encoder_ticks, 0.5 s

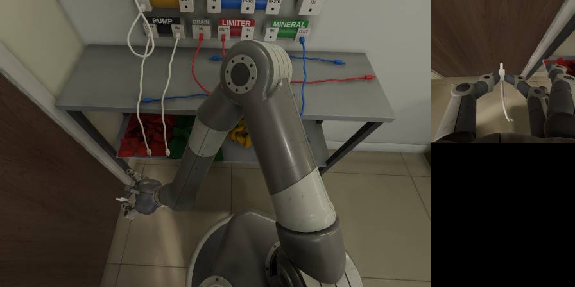R joints -39 53 39 135 154 48 -140, 75 556 566, -21 79 -58, 97 25 0, 7, tips 0 -18 175, 30 95 176, 0 12 178, -30 95 176. Torso joints 472. Base. Head 22 60. Camera 2 182 1324, 47 19 -86, 37 -93 0
1605,2648,2495,3588,3802,2591,458,7,0,-18,175,30,95,176,0,12,178,-30,95,176,472,0,0,2048,2297,2728

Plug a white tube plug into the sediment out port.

1601,2658,2489,3583,3797,2596,454,0,0,4,165,30,95,176,0,-22,159,-30,95,176,523,0,0,2048,2297,2728
